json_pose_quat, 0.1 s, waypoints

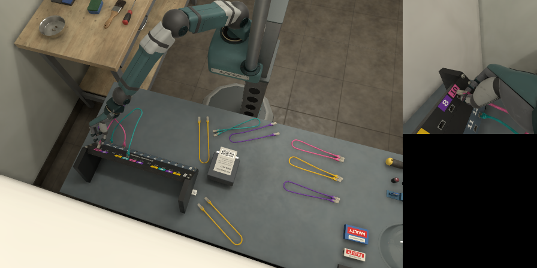R 473 680 985, -18 73 -66, 98 14 -11, 1, tips 18 36 124, 16 59 126, 6 45 62. Base. Camera -131 929 2090, 16 -34 -93, -95 -31 -5
{"arm": {"position": [0.473, 0.680, 0.985], "rotation": [0.341, -0.613, -0.675, -0.230], "gripper": 0.001, "thumb": [0.018, 0.036, 0.124], "index": [0.016, 0.059, 0.126], "middle": [0.006, 0.045, 0.062]}, "base": [0.000, 0.000, 0.000]}

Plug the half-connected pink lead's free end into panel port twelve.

{"arm": {"position": [0.472, 0.675, 0.989], "rotation": [0.341, -0.612, -0.676, -0.229], "gripper": 0.000, "thumb": [0.018, 0.046, 0.121], "index": [0.018, 0.048, 0.122], "middle": [0.006, 0.045, 0.063]}}
